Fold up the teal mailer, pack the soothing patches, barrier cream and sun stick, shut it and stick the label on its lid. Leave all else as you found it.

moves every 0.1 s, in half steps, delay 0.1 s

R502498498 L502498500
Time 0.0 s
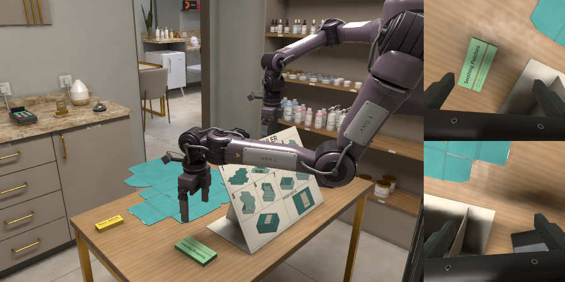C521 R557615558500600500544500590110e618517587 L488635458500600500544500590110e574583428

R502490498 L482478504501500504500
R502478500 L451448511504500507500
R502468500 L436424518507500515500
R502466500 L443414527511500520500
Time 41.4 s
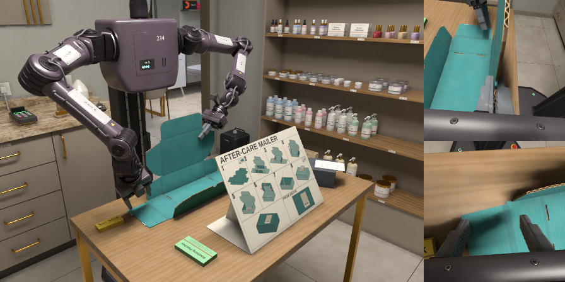C521 R436655505502588547576468557070e383539477 L486618565441559445431499572003e535539669

hold
R469502527e472506504
R446504551e447510510
R469504562e467516509
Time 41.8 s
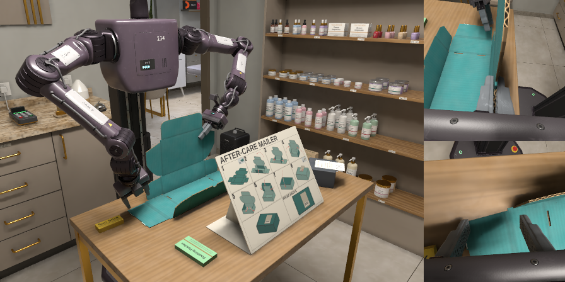C521 R430656510502588547576468557070e377540478 L486618565441559445431498572003e535539669

R509502559e507516503
R532502522e528506496
R547500483e536502494
R560500466
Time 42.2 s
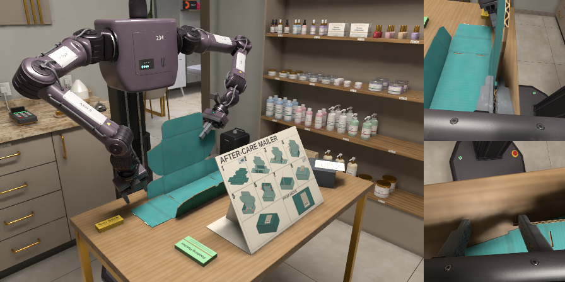C521 R432656515501588547576469557066e378541478 L487618566442560444430499572003e535538670

R567504477
R572508492
R570510511
R564508529
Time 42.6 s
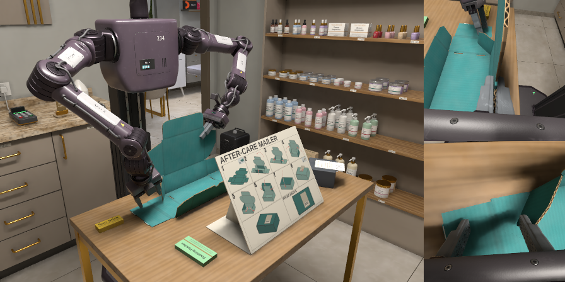C521 R448657510502588548576467556070e391544477 L487618565441559445431498572003e535539669

R557502536
R542500542
R531500546
R519500547
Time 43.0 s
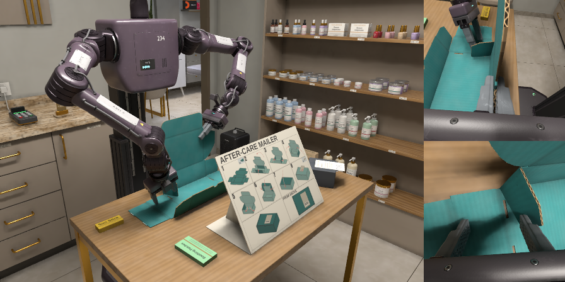C521 R457657517502588547576468557070e398547478 L486618565441559444431499572003e535539669

R508500545
R497500540
R494500536
R492500526
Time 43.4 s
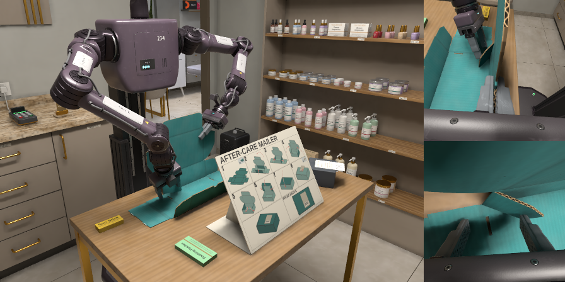C521 R459657527502588547576468557070e401549479 L486618565441559444431499572003e535539669

R492500518
hold
hold
hold
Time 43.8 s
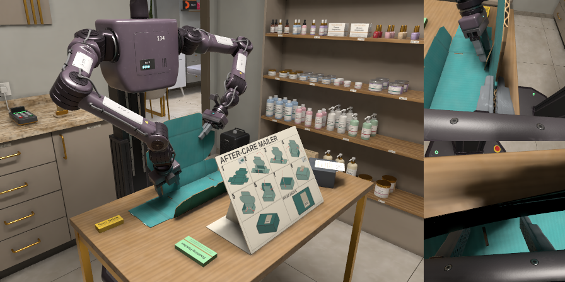C521 R458658530502588547576468557070e401550480 L486618565441559444431499572003e535539669

hold
hold
R496500499
hold
hold
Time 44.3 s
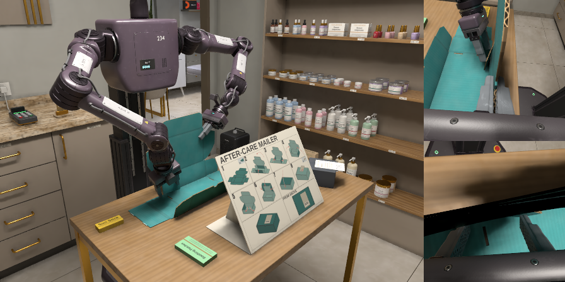C521 R458658530502588547576468557070e400550480 L486618565441559444431499572003e535539669

hold
R495498460
R492496420498500498494
R480496404e486474491
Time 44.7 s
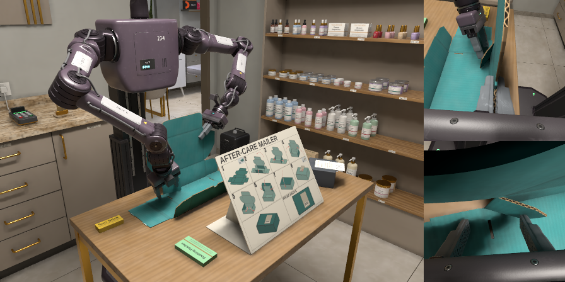C521 R458657524502588547576468557070e400549479 L486618565441559444431499572003e535539669

R471496408495500497466
R487494407486500491500
R509494404478498486460
R527496404476498485460
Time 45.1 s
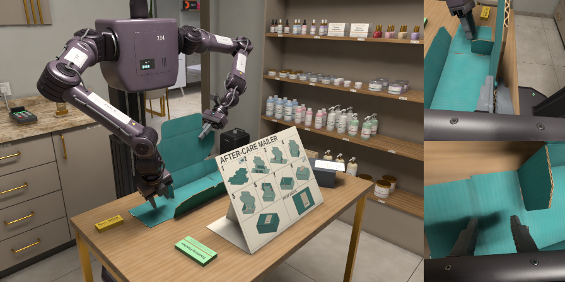C521 R455656503506591540574469559037e394543477 L486618565441559444431499572003e535539669

R541500409474498485470
R558506419476500485500
R573508432480500484500
R581506459488500490500
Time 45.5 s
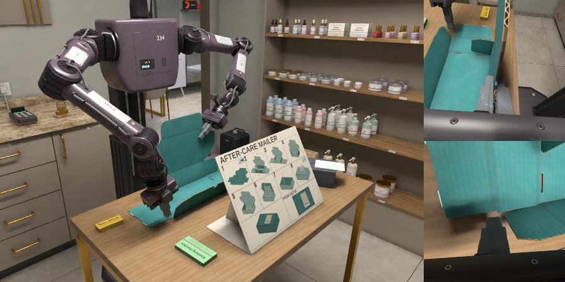C521 R465657483517596524570472565000e395542477 L486618565441559444431499572003e535539669

R585504487493500495500e579510515
R571504531
R541504563
R489504550
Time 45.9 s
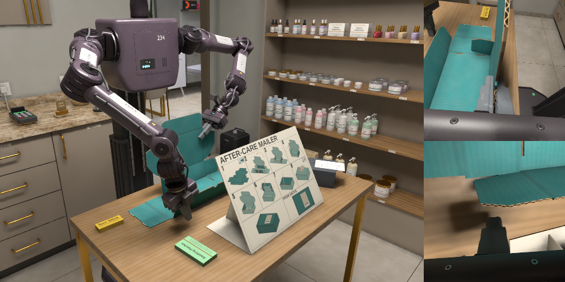C521 R482659484520596520569472567000e409544480 L486618565441559444431499572003e535539669

R446500516
R430498510
R437498522503500497500
R449500538507500494500
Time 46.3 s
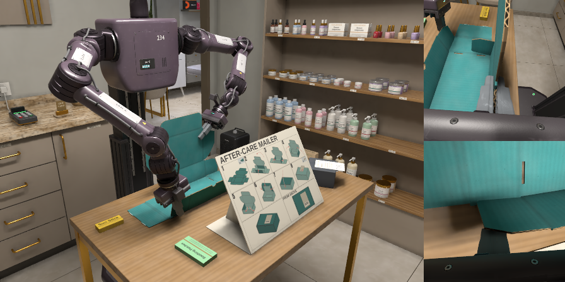C521 R472659490520596519569472567000e401544478 L486618565441559445431499572003e535539669

R459500552508500492500
R475500561510500490500
R490500566510500490500
R508502564510500492500
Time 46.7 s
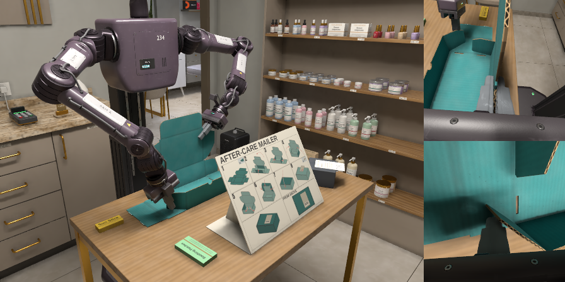C521 R465659501527593525567463564000e390545478 L486618565440559445432499573003e535539669

R524504560510500492500
R539506553510500490500
R546508541508500490500e536520506
R551506525508500492500
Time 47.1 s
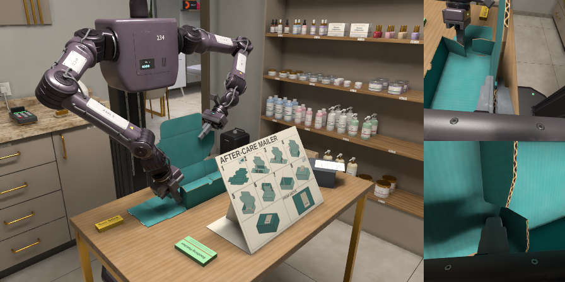C521 R473660514534588532564453561000e393550479 L486618565441559445431498572003e535539669

R554504510508500492500
R548502502506500492500
R536500496505500493500
R527498494505500495500
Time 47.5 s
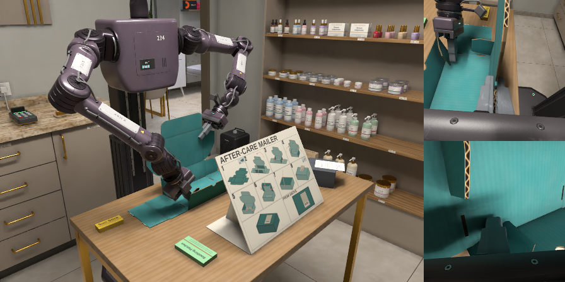C521 R483661515539585537561447558000e400553481 L486618565441559444431499572003e535539669

R517498492
R509498496
R502500498500500498500
hold
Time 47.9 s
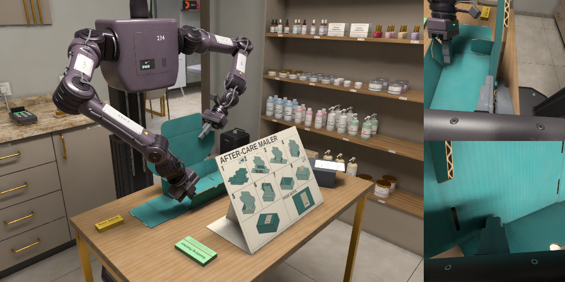C521 R486661514539584538561445558000e401553481 L486618565441559444430499572003e535539669

hold
R498498500
hold
hold
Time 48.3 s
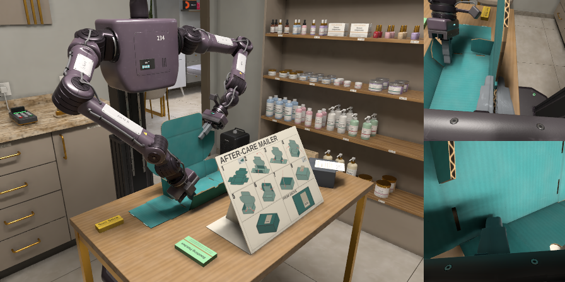C521 R486661514540583538560445558000e401553481 L486618565441559444430499572003e535539669

hold
R453496500494500508500
R410492494485498514500
R402488467482498512500
R417482439483496508500
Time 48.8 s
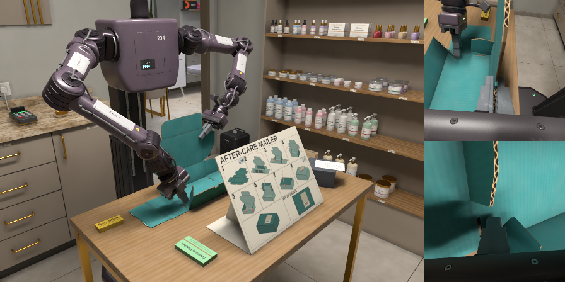C521 R471659511533589531563455563000e392548479 L486618565441559444431499572003e535539669

R432478419483494498500
R447476409483490487500e436460496
R450478407482488486500 L501498504498500502500
R448478407483490487500 L504494507497500505500
